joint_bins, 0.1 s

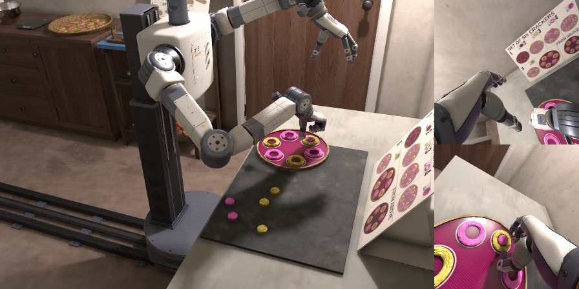R joints 56 28 -61 97 66 -67 -9, 541 -10 45, 0 0 -100, 40 92 0, 26, tips 16 19 107, 16 75 108, 6 44 74, -10 40 66, -22 39 59. L joints 113 14 -85 82 76 -90 67, 599 -15 356, 0 0 -100, -100 0 0, 96, tips 15 12 123, 21 -106 124, 4 -106 125, -13 -107 122, -28 -104 102. Torso joints 640. Base. Camera 781 -1352 894, -35 76 -54, 92 38 -6

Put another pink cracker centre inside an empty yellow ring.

126 139 132 134 137 127 118 69 128 128 128 128 128 128 128 128 128 128 128 128 128 128 128 128 128 128 128 128 128 128 255 128 128 128 128 128 128 128 128 128 128 128 128 128 128 128 128 128 128 128
